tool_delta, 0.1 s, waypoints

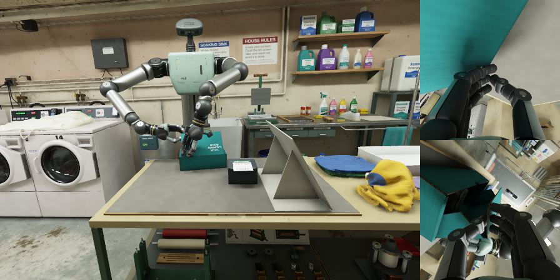R -156 243 1110, 98 21 -7, 20 -75 63, 0, tips 0 -10 145, 23 9 147, 0 6 147, -23 4 145. L -119 300 958, -38 93 -2, 41 15 -90, 0, tips 0 9 145, 23 3 144, 0 -6 147, -23 -2 146. Base. Camera 1222, -1 24 97, 100 4 0

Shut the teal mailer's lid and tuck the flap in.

R498496501508496486500t500502499i500499499m500499500r500500500 L502498503500500500501t500498498i500495502m500503499r500500500 B500500500
